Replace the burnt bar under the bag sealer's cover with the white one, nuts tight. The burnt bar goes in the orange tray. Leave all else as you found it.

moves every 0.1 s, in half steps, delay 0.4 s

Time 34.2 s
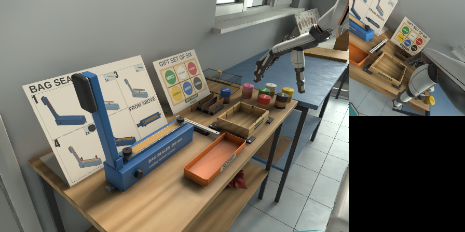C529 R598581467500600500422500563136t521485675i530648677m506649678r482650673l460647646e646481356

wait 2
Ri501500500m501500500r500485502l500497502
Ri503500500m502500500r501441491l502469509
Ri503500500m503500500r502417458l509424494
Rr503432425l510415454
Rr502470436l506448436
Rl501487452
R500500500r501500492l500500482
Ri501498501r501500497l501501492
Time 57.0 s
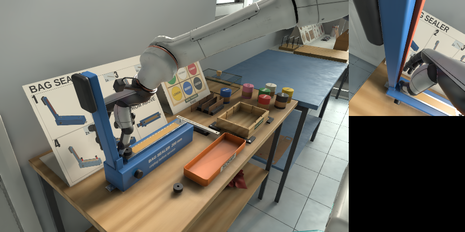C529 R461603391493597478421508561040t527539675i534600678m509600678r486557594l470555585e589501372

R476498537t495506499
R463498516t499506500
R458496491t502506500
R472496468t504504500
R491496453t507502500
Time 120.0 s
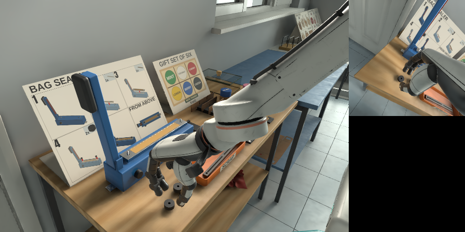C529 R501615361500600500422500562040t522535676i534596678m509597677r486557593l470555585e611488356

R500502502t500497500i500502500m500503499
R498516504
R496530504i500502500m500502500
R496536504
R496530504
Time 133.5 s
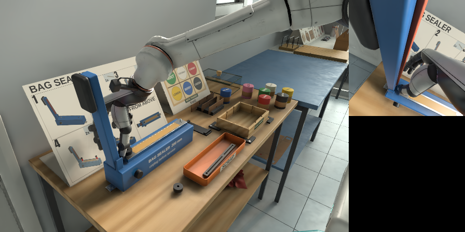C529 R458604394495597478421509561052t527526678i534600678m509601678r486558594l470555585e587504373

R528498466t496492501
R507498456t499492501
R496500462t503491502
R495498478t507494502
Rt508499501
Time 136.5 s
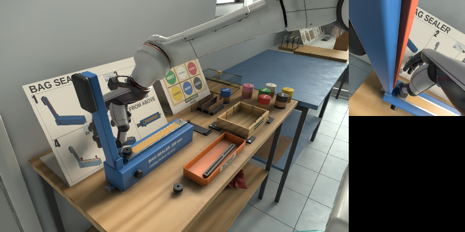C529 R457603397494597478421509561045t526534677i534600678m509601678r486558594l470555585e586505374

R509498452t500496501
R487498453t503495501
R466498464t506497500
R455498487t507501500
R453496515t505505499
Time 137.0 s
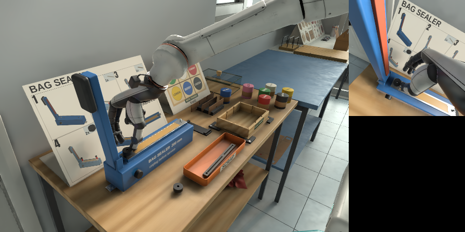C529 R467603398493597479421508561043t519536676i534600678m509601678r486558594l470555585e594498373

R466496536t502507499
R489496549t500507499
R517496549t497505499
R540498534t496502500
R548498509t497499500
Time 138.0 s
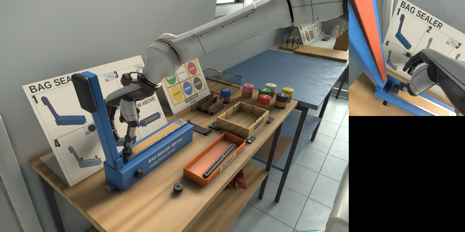C529 R463603401494597478421508561042t522537676i534600678m509601678r486558594l470555585e591501375

R501496486514480497500t505500500
R504496494516476497500t501501500
R504496492516474499500t500502499
R505498490516474499500
R504496492516476499500t499501500
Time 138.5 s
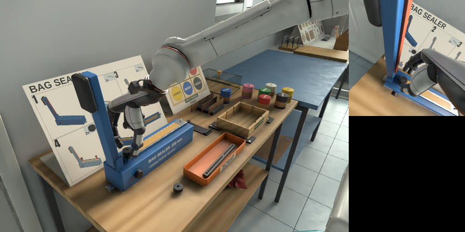C529 R467603392495598481419507558048t521531677i534600678m509601678r486558594l470555585e594498371

R504496494512482499500
R504498496508488498500
hold
hold
Rt500503500i500498500m500497500
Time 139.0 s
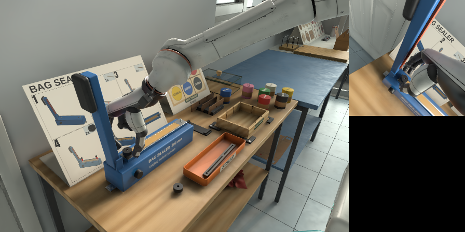C529 R468603391499600497407501537046t522533676i534600678m509601678r486558594l470555585e595497370

Rt500506500i500496500m500495500
Ri500496500m500495500
Rt500505500i500496500m500495500
Rt500505500i500496500m500495500
Rt500505500i500496500m500495500
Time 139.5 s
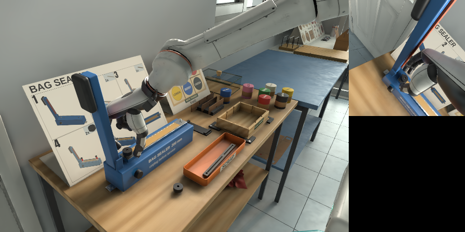C529 R468603391500600500405500532045t521533677i534599678m509600678r486558594l470555585e595497369

Rt500500499i500496500m500495500
Rt500499499i500496500m500495500
Ri500496500m500495500
Ri500496500m500495500
Ri500496500m500495500
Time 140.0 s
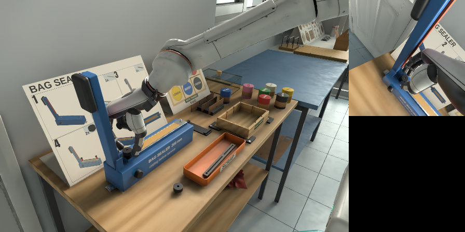C529 R468603391500600500405500532030t522540677i534592678m509591678r486558594l470555585e595497369

Ri500496500m500495500
Ri500495500m500495500
Ri500495500m500499499
R504498500i500495500m500500499
Ri500498500
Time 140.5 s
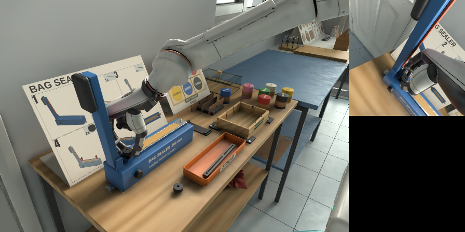C529 R468603391500600500405500532025t521539676i534586678m509583678r486558594l470555585e595497369

R504498500500502500500t500508499i499497499m500496499r500500499l500500499
R504500500500514500500r500500497l500501498
R504500500498528500500i499496499m500495499l500501497
R502500500500534500500t501507498i499495498r500500497
R502498500502534500500t502509498i499495498m500494498r500500497l501500498
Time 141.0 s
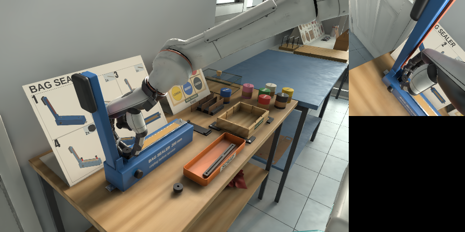C529 R468603391500600500405500533022t522539676i534581679m509581678r486558594l470555585e595497369

R502498500502534498500t503510498i499495498l501500498
R502498500500536498500t504511498m500493497r500501498
R502498500500536500500t505512498i498494498
R502498500502534500500t506513497m499492496r500501498l500500499
R504498500502536500500
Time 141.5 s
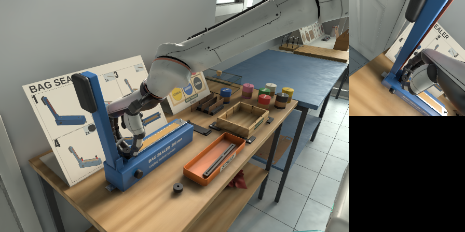C529 R468603391499600500416500554018t519541676i534580678m509580678r486557590l470556581e594497367

R504498500500536500500t508515496i498493498m499491496l500501499
R502498500500534498500
R502498500500532498500t508517496i498492497m499490496r499500499l500501499
R502498498500520500500
Rt509519495i498491497r500500498l501500499
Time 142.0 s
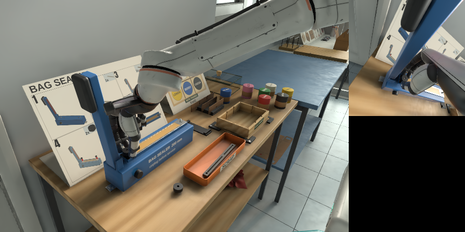C529 R469603391499600500441500581017t518542676i534580678m509579678r486558587l470556579e589501363

hold
Rt509521495i498490497m500489495r500501499l501500499
Rt507516496i498492497m500491496
Rt502505499i499498499m500497499r499500500
Rt500499500i500501500m499500500r500499500l500500501
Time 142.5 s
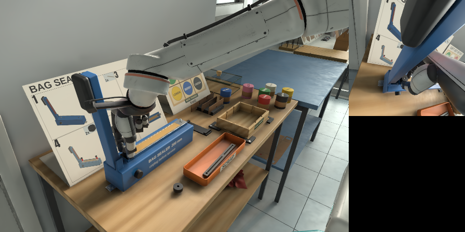C529 R469603391499600500457500590017t518542676i534580678m508579678r486558585l470557578e586504362

Rt500499500i500501500m499501500
Rt501498500i500502500m500502500
Rt501498500i500502500m500502500
Rt501495500i500508500m500507500r500500501l500500501
Rt502496500i499511499m500514499r500500503l500500502
Rt502499500i499509500m501515499l500500502
Rt502502500i500504500m501511500r500500503l500500502
R502496502500498500500t502504500m500501500r500500503l500500502
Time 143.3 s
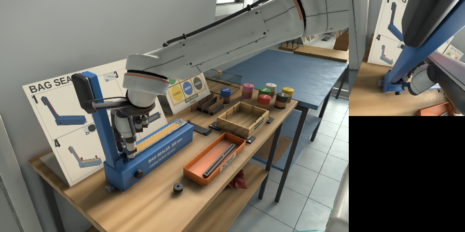C529 R469603391500600500457500590023t518539676i534583678m508582678r486558585l469557578e585504362

R502496502500490500500m500496500r500500503l501500502
R502498500500480500500m500496500r500500503l501500502
R502498500500474500500r500500503l501499502
R502496500500470500500r500499502
R502496500500466502500l500499501
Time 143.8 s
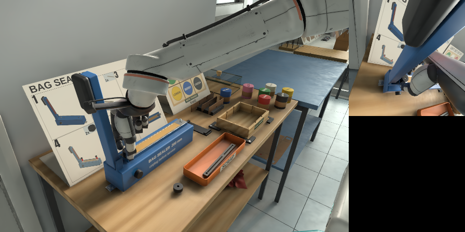C529 R469603391500600500457500590036t521538676i534593678m509598677r486558589l469557581e586504362

R502496500500466502500l500499501
R504498500500466502500
R502498500500466500500
R502498502498466500500
R502496500498468502500
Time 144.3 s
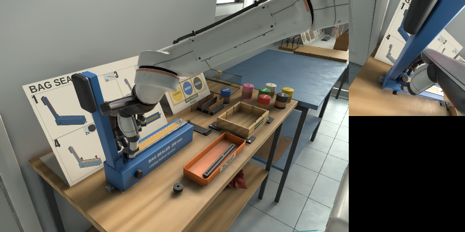C529 R468603391500600500433500574033t521539676i534593678m509594677r486557593l469556584e591499364

R504496500498468502500
R502498500498470502500t499501500
R502498502498474502500
R502496502500480502500
Rt500501500
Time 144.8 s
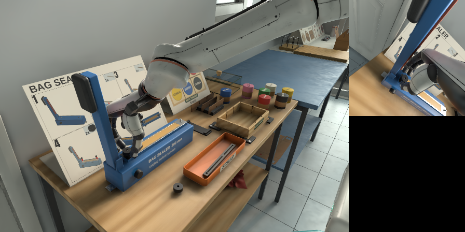C529 R468603391501600501414500551033t522539676i534593678m509594677r486557593l469555584e594498367

R502498500498498500500
hold
hold
Ri500498500m500498500
Rt500501500i500495500m500496500
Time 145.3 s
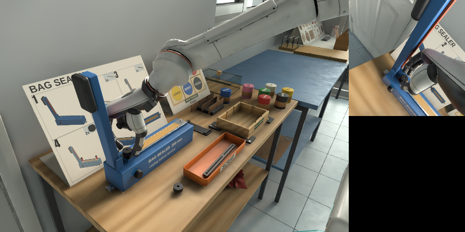C529 R468603391500600501405500532033t521539677i534593678m509594677r486557593l469555584e595497369

Rt501500500
Rt501500500i500495500m500496500
Rt500501500i500495500m500496500
Rt500501500i500495500m500496500
Ri500495500m500496500
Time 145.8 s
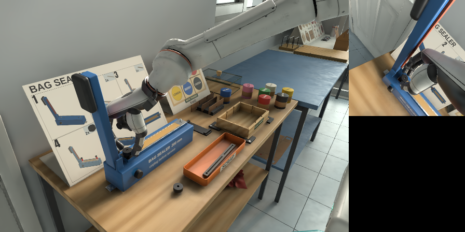C529 R468603391500600500405500532030t521539677i534590678m509591677r486557593l469555584e595497370

Ri500495500m500496501
Ri500495500m500496501
Ri499500500m500495500
R504498500m500494500
Rm500494500
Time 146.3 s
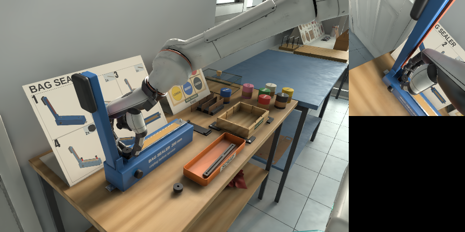C529 R468603391500600500405500532023t521539677i534582678m509584678r486557593l469555584e595497370

Rt500508499i499495499m500497499l501500500
Rt502522494i498488496m499492495r500501497l501501497
Rt503535488i497482493m499486491r500500496l501501496
Rt504538486i497481492m499483490r500500496
R502498500500502500500t504538486i496480492r500500496l501501496
R502498500500514500500r500500496
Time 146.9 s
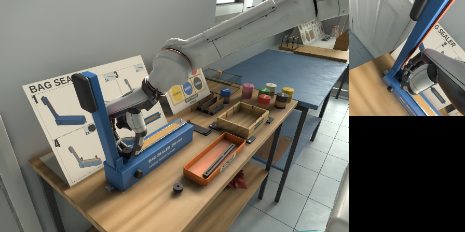C529 R468603391500600500405500532020t521539677i533582679m509579679r486557593l470555584e595497370

R502498500500528500500r500501496l500501497
R502498500500534500500m497483491r499501496l500501497
R502498500500536498500
R502498500502536498500t509537487m498481491r499501496l500501497
R504498502502534500500t511531490i497485494m500484492r500501496l500501497
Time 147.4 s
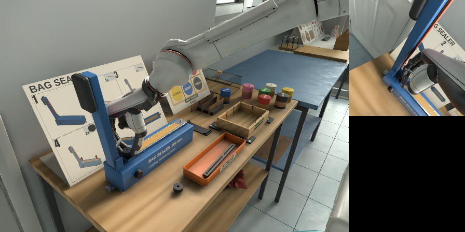C529 R468603391500600500407500537016t520542676i534580678m510578677r486557587l470557578e595497369

R504498502502534500500t513530491i497486495l500501497
R502498500500536498500t514534489i497485494m498482491r500502498
R502498500500536498500t515537487i496483493m498480490
R500498500502536500500m499482491r499502499
R500498500502536500500i495482493m500485492
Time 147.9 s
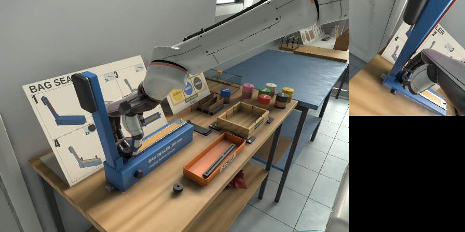C529 R468603391499600499424500565015t515543676i534579678m509580678r486559581l469559574e593498366

R500498500500532500500t516537487
R500498498500520498500t517538486
R500498498500508498500
hold
Rt519538486i495482492m499484491
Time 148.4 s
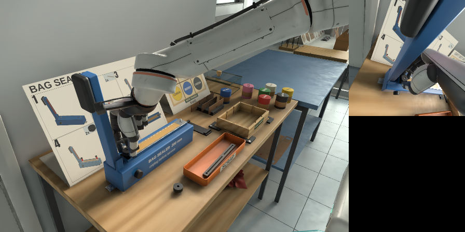C529 R469603391499600500449500586013t514543676i535578678m508577677r485561579l469560572e588502363

Rt515529491i496486494m499487494
Rt505510498i498495498m500496498
Rt500499500i500501500m500501500
Rt500499500i500501500m500501500
R500498500t501499500i500502500m500501500
Rt501498500i500502500m500502500
Rt503496500i500507500m500508500r500499502l500499502
Rt506491500i499514500m500517500
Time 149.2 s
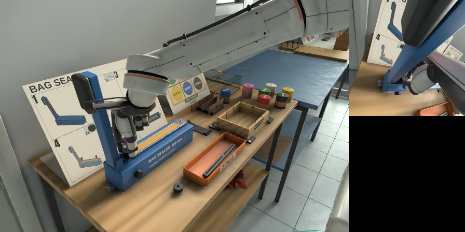C529 R469603391500600500457500590016t513542676i535579678m508579678r485561579l469560572e585504362

Rt507491500i499514500m501518500r500498509l501497507
Rt505496500m501510500r500498506l502496506
Rt502502500m500502500r500499504l501498507
Rt501505500r500498505l501499505
R504492500l500501504
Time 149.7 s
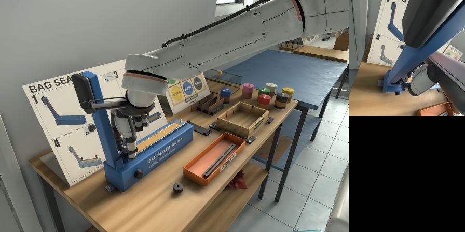C529 R469603391500600500458500591036t517534676i535591678m508592678r486559581l468559574e585504362

R508470498500498500500i499500500r500499504l501500503
R518450493500494500500r500501502
R547456481500484500500r500501502
R576480471500474500500
R590492465500470500500
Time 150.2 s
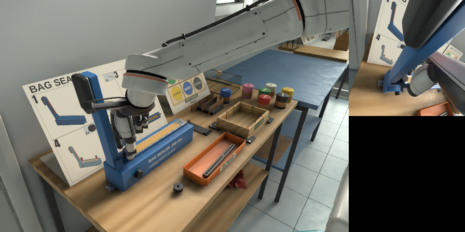C529 R469603391500600500457500591041t521535676i534597678m509597678r486556591l469555583e585504362

R592496464500470500500
R590500463498470500500
R588506463498470498500
R578526469498474498500
R560550476498480498500
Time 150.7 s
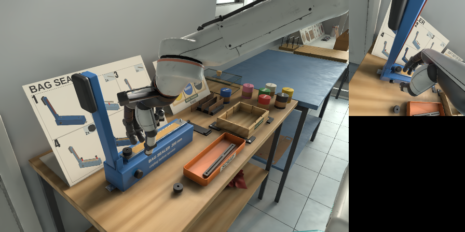C529 R483595385500600501442499581040t521536676i533597678m509597678r486557593l470555585e603491361

R533568488498488498500
R510568497
R502560502
R502544502
R502522500
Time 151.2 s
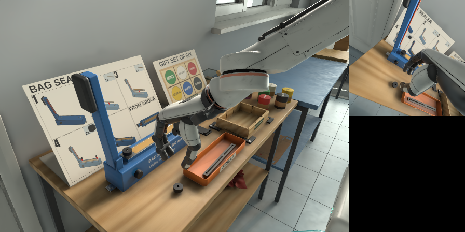C529 R505601376499600500423499564040t521536676i533597678m509597677r486557593l470555585e623484361

hold
R502498500
hold
R502500502t500497500i500503500m500502500
R500514504
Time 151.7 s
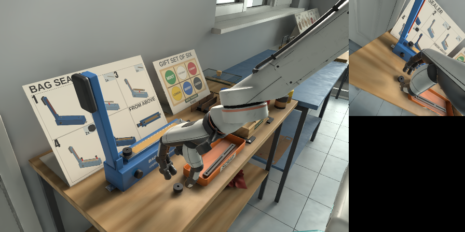C529 R506615376500600500422500563040t521536676i533597678m509597677r486557593l470555585e616486361

R498530504
R498536504
R498528504
R500516504
hold
hold
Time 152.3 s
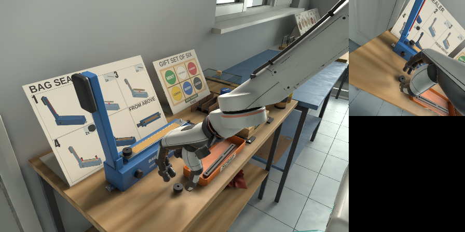C529 R506620376500600500422500562045t521533676i533600678m509599678r486557593l470555585e612487361

R502500500t500502500i500498500m500498500
Rt500504500i500496500m500496500
hold
Rt500504500i500495500m500496500
Rt500504500i500496500m500496500
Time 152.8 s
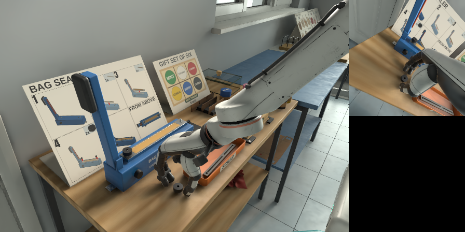C529 R505623377500600500422500563045t521533676i533599678m509599678r486557593l470555585e610488361

Ri500495500m500496500
Rt500504500i500495500m500496500
Rt500504500i500495500m500496500
Rt500505500i500495500m500496500
Rt500505500i500495500m500496500
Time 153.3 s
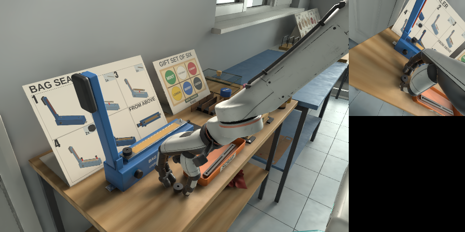C529 R505623377500600499422500562034t521536676i533592678m509592678r486557593l470555585e610488361

Rt500506500i500495500m500496500
Rt500507500i500495500m500496500
Rt500507499i500495500m500496500
Rt500502499i500500499m500496500
Ri500500499m500496500
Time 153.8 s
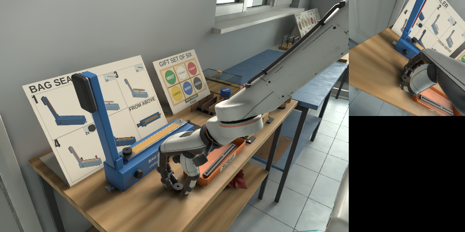C529 R505623377500600499422501563024t521539677i533584678m508586678r486557593l470555585e610488361

R502502502502500500500t501504499i500498499m501500500
Rt501510498i499494499m500499499r500500499l500500499
Rt501516497i499492498m500497498r500500496l501500496
R502496500t501519495i498491497m499494497
R502468500r500500496l501501496
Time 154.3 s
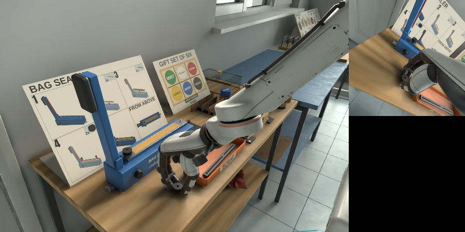C529 R505623377500600500422500563021t521540677i534583678m509581678r486557593l470555585e610488361

R502432502t502517496i498490497r500500496l501501496
R502406502t502516496r500501496
R504398508r500501496l500501497
R504412536r500501496l500501497
R506436568
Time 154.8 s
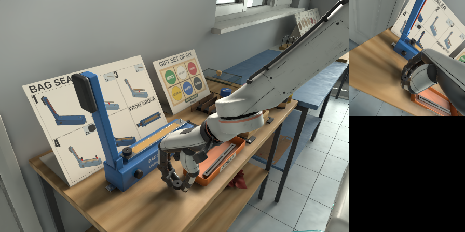C529 R505616377500600500422500563018t520543676i534583678m508582677r486557588l470556579e615486361

R506468595r500501497l500501497
R506488605
R507498609r499502498l500501498
R507496609
R507498609
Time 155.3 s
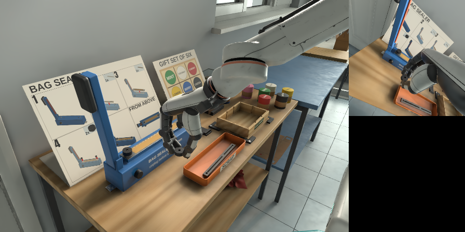C529 R506597387500600500422500562018t520543677i534582679m508581677r486558583l470558575e625483362

R507498609r500502499l500501499
R508498605
R508498599
R507506579
R505512552
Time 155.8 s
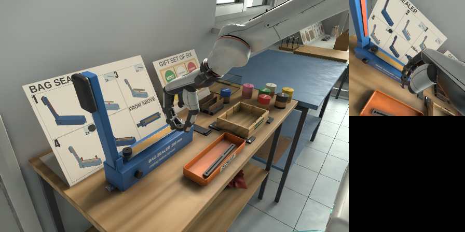C529 R507597417500600499422501562018t520543677i534582679m508582677r486560580l469559573e622484369

R505508524
hold
Rt503514497i498491497m500495498
Rt502511497i498492497m500496498
hold
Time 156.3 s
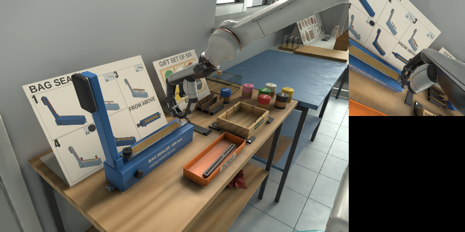C529 R507599438500600499422501562018t520543677i534582679m508582677r486561580l469560572e617487377

Rt502512497
R500500498m500497499
hold
hold
hold
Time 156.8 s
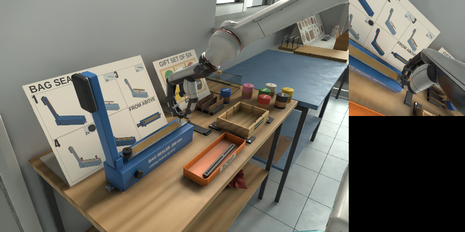C529 R508599438500600500422500563018t521542677i534582678m508581677r486561580l469560572e617487377

hold
R502498502
R502500502
R502504500
R502508500
R502508500
R502506500t502513497m500496498
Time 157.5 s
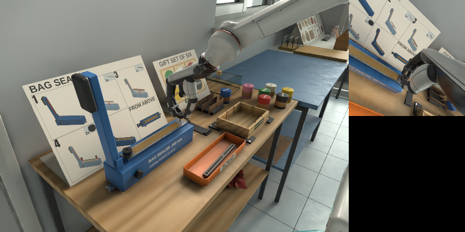C529 R507599438500600500422500563018t521542677i534582678m509581677r486561580l469560572e617487377

Rt502515497i498491498m500495498
hold
Rt501512497i498491497m500497498
R504498500m500496498
R504502500
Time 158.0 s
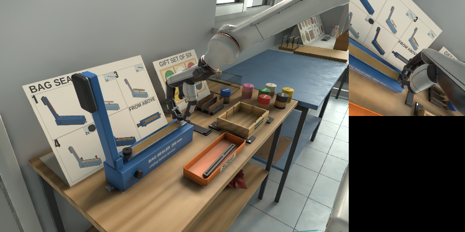C529 R507601438500600500422500563018t521543677i534583678m509581677r486561580l469560572e616487377

R502504500
R502506500t501514496
R502506500500502500500
R504504500500516500500t501515496i499491497m500496498
R504502500500530500500t501517496i498490497m499495498
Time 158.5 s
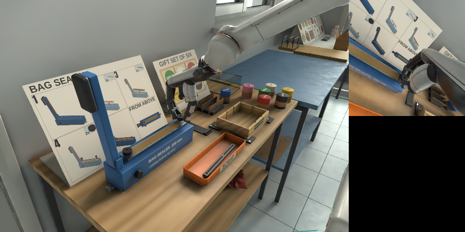C529 R507601438500600500422500563018t521542677i534583679m509581677r486561580l469560572e616487377

R504502500500536500500i498490497
R502502500500536500500
R502502500502524498500m500495498
hold
hold
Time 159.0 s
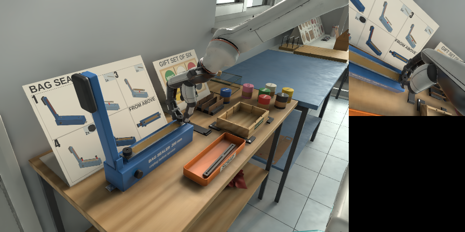C529 R507602438499600499435500576018t521543677i534582678m508581677r486561580l469560572e614488376

Rt502514497i499492498m500496499
Rt501505499i499497499m500498499
Rt500499500i500501500m500501500
Rt500499500
Rt500499500i500502500m500502500
Rt500498500i500502500m500503500
Rt500496500i500506500m500507500r500499501l500499501
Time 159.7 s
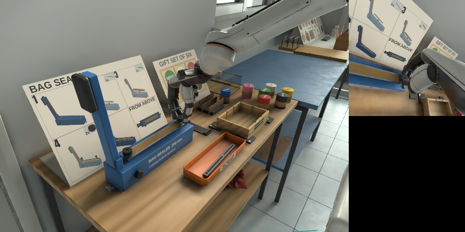C529 R507602438500600500443500582019t520541677i534582679m509581677r486561580l469560572e613488376

Rt501492499i500514499m500513500r500496504l501497504
Rt501491499i500515499m500514500r500497509l502496506
Rt501496500m500510501r500498508l501499506
Rl501499504
Rt500502500r500500503
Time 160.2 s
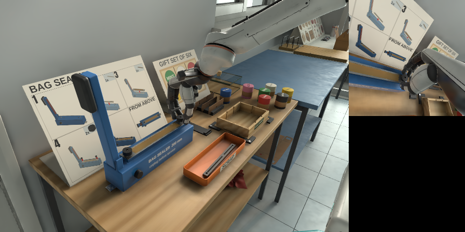C529 R507603438500600500443500582033t520536677i534590678m509590677r486559581l468558574e613488376

Ri499500500r500500503l500500502
R502498506494492502500t500501500r500500503l500500502
R503498512490486505500r500500503l500500502
R505498516488482507500l501500503
R503498518486480507500
R503498520486482507500
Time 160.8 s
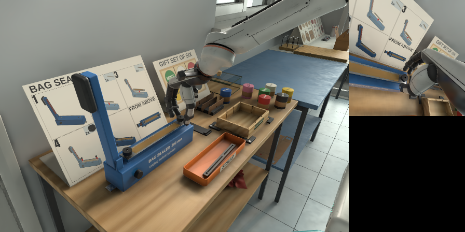C529 R507603438500600500443500582046t521532677i534601678m509600678r486557591l470556580e613488376

R503498520486482507500
R501496518488482507500
R501496516488484507500
R499496510490488507500
R493498490494492506500
